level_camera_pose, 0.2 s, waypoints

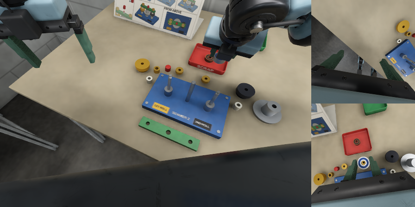R 188 277 323, 22 86 46, 91 -1 -42, 35. L -205 219 243, 0 100 0, 99 0 13, 110. Camera 404, 0 86 50, 100 0 0
R547569331522586546591499458035 L449555311500600500599500513110

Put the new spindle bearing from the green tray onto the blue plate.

R537567321522586545591499458024
